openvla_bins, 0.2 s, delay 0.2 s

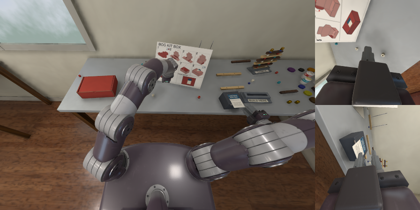R 549 14 685, -8 -66 74, -2 -74 -67, 26. L 47 -186 809, -10 10 99, 1 99 -10, 0. Base. Head 0 57. Camera 719, 0 -54 -84

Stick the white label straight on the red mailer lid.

128 128 128 128 128 128 71 128 128 128 128 128 128 0 127 126 128 128 128
